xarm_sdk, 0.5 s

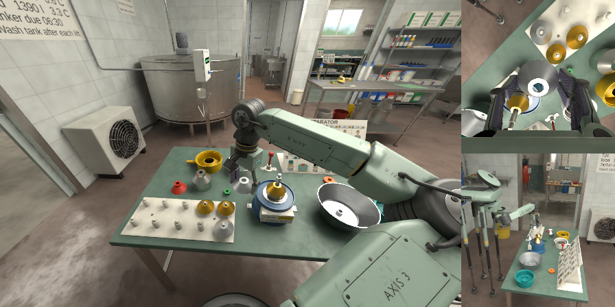R 613 -16 198, 0 1 -100, 64 77 1, 74. Base. Camera 243 5 588, 81 5 -58, 6 -100 0
arm.set_servo_cartesian([613.3, -16.4, 198.3, 179.7, -0.2, 140.2])
arm.set_gripper_position(522)
base.move(0.0, 0.0, 0.0)

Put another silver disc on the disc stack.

arm.set_servo_cartesian([658.0, -124.6, 218.0, 180.0, 0.1, 139.7])
arm.set_gripper_position(483)
base.move(0.0, -0.2, 0.0)
